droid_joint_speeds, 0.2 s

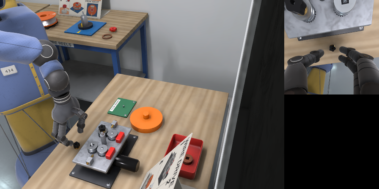R joints 133 14 -123 109 -57 33 -106, 683 25 71, -1 0 -100, 32 -95 0, 45, tips 0 -35 176, 15 33 178, -15 33 178. Torso joints 480. Base. Camera 1440 -159 809, -65 45 -61, 61 79 -6

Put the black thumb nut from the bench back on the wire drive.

[-0.10, 0.00, -0.03, 0.03, 0.03, -0.12, 0.03, 0.76, 0.000, 0.022, 0.000, 0.000, -0.023, -0.001, 0.000, -0.027, 0.000, 0.000, 0.000, 0.000, 0.00]
